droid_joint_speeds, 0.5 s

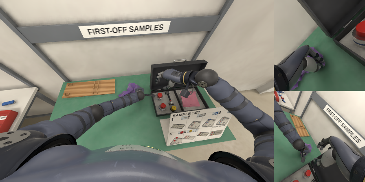R joints 34 51 -41 128 60 -57 6, 460 -105 1201, 16 20 -97, 59 76 26, 39, tips 15 20 124, 24 74 125, 6 74 125, -10 40 66, -21 39 60. L joints 34 6 -67 61 -4 -55 72, 562 10 875, 4 0 -100, -100 -5 -4, 0, tips 14 -35 125, 26 -46 124, 6 -49 126, -10 -43 56, -22 -42 51. Torso joints 940. Base. Head 6 57. Camera 120 6 1638, 54 5 -84, 10 -100 0

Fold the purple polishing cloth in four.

[0.00, 0.00, 0.00, -0.01, 0.00, 0.01, -0.01, 0.59, 0.000, 0.000, 0.000, 0.000, 0.000, 0.000, 0.000, 0.000, 0.000, 0.000, 0.000, 0.000, 0.000, 0.000, 0.000, -0.01, 0.42, -0.01, 0.80, 0.11, -0.22, -0.19, 1.00, 0.000, 0.000, 0.000, 0.000, 0.000, 0.000, 0.000, 0.000, 0.000, 0.000, 0.000, 0.000, 0.000, 0.000, 0.000, 0.001, 0.000, 0.000, 0.000, 0.00, 0.00]
